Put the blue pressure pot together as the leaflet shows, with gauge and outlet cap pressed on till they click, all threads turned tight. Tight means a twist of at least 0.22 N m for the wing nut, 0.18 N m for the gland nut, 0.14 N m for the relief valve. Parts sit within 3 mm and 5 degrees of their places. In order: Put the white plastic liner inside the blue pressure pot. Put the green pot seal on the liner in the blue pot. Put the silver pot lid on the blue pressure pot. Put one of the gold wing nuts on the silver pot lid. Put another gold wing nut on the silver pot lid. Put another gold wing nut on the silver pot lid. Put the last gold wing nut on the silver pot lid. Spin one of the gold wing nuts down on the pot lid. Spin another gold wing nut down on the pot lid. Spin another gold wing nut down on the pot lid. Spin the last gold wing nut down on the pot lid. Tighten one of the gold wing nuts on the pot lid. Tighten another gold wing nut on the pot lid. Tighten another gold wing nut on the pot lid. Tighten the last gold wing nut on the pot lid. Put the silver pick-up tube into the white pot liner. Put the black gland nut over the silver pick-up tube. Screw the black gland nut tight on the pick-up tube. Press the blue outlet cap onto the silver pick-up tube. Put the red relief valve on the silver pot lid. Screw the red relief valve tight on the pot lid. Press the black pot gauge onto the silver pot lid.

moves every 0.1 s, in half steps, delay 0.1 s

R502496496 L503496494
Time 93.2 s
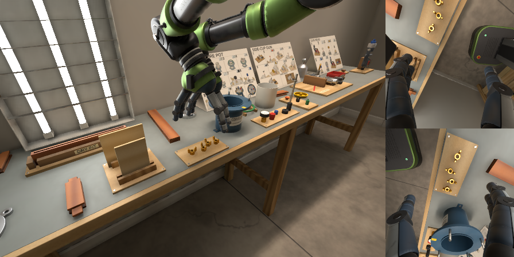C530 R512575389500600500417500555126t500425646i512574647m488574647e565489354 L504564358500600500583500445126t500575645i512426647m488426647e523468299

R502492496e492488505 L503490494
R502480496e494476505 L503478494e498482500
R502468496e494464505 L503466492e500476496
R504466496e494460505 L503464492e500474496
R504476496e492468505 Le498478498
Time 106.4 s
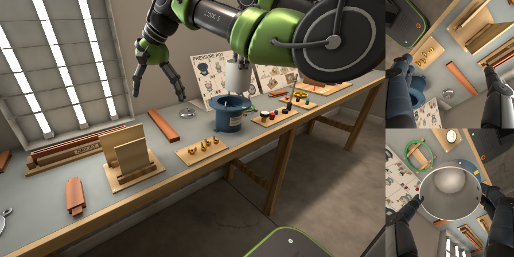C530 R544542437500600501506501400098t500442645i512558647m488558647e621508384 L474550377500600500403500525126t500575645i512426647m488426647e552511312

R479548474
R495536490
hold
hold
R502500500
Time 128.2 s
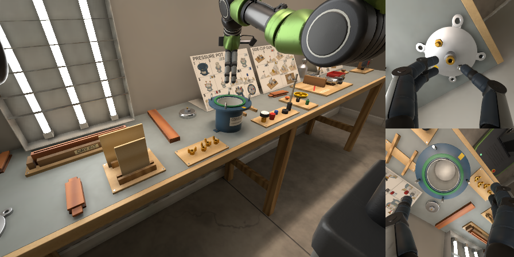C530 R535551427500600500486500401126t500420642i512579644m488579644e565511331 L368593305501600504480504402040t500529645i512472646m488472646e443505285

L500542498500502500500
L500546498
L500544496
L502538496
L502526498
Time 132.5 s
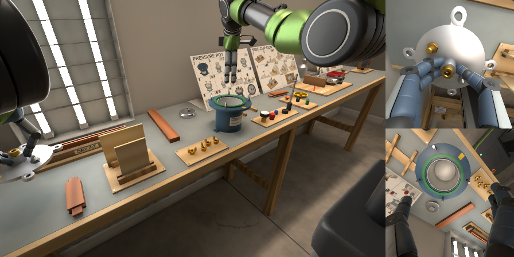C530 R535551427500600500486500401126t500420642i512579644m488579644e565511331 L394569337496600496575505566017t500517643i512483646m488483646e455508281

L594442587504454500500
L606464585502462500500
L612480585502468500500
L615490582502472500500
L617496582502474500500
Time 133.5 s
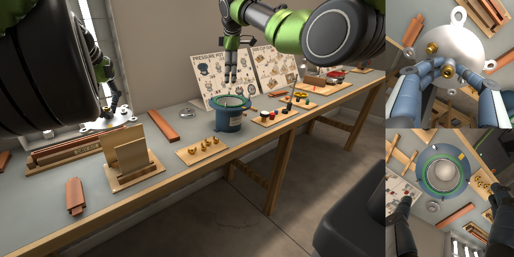C530 R535551427500600500486500401126t500420642i512579644m488579644e565511331 L439560373498600496535505593017t500517643i512483646m488483646e469510279

L606496573502478500500
L591496563502482500500
L574496550502486500500
L550496535502490500500
Lt500476489i500524488m500525488
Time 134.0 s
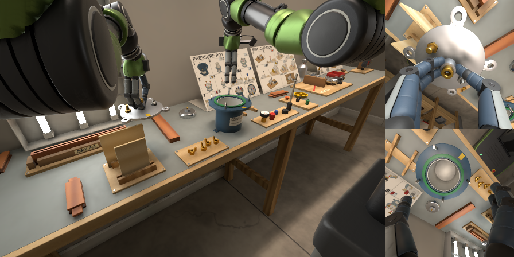C530 R536551427500600500486500401126t500420642i512579644m488579644e565511331 L460561387499600496521504598017t500517643i512483646m488483646e471509287

L511496505
hold
hold
hold
hold
hold
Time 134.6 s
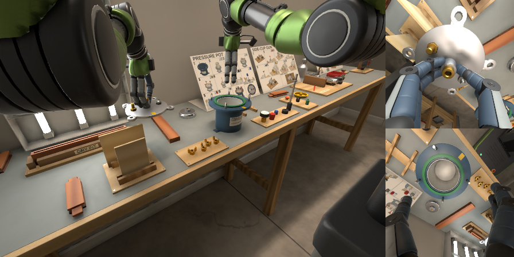C530 R536551427500600500486500401126t500420642i512579644m488579644e565511331 L461561388499600496520504598017t500517644i512484646m488483646e471509287

L498496496
hold
hold
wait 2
B500498500
B499492500
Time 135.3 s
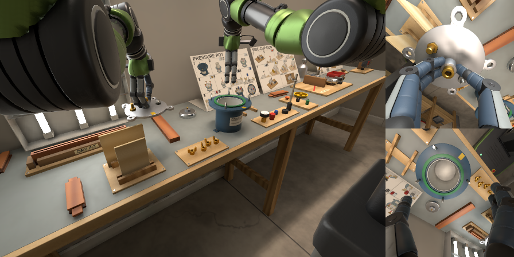C530 R536551427500600500486500401126t500420642i512579644m488579644e565511331 L461561388499600496520504598017t500517644i512484646m488483646e471509287

B499482500
B498473500
B497465500
B496457499
B496450499
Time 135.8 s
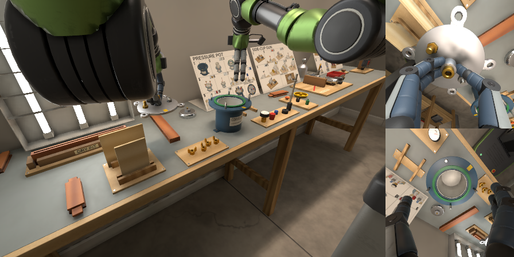C530 R547550433500600500486500401126t500420642i512579644m488579644e575511336 L472561394499600497521503598017t500517644i512484646m488483646e480509293

B496445500
B496442500
B496440500
B495439500
B495439499
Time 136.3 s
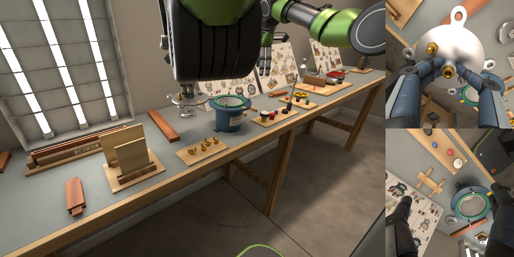C530 R575551449500600500486500401126t500420642i512579644m488579644e602511351 L500561410499600496521504598017t500517644i512484646m488483646e507509308

B495441499
B496444500
B496449500
B496455499
B497462499
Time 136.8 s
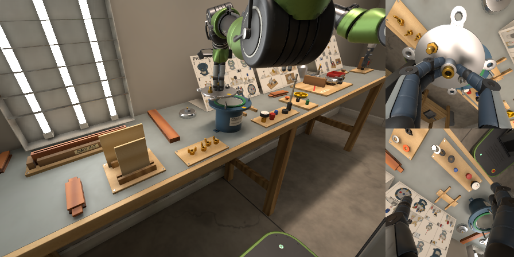C530 R605551465500600500485500401126t500420642i512579644m488579644e633511369 L530561427499600496521504598017t500517644i512484646m488484646e539509326

B498470500
B498478500
B499488500
hold
hold
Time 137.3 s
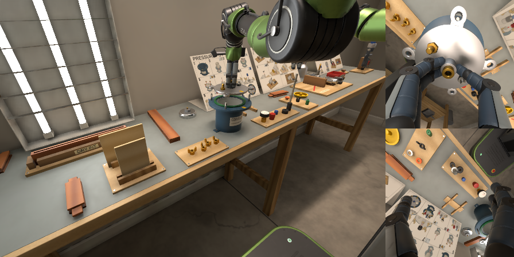C530 R613551470500600500485500401126t500420642i512579644m488579644e642511374 L539561432499600496521504598017t500517644i512484646m488484646e547509330

L496508496 B500500500
L498516500500498498500
L502516502
hold
L502500500
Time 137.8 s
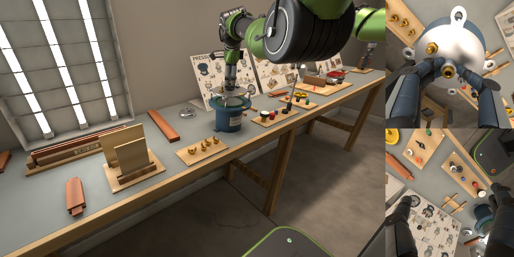C530 R613551470500600500485500401126t500420642i512579644m488579644e642511374 L538563432500600496520504598017t500517644i512484646m488484646e547509331

hold
hold
hold
L500508498
L502520498
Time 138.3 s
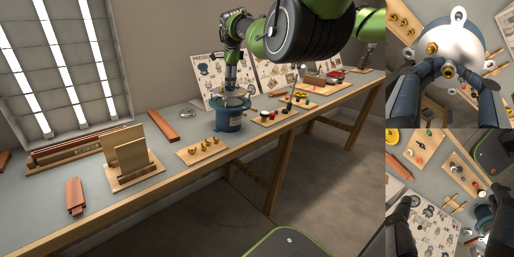C530 R613551470500600500485500401126t500420642i512579644m488579644e642511374 L538564432500600496520504598017t500517644i512484646m488484646e547509331

L504530498
L502532498
L502534498
L500534498
L500522498
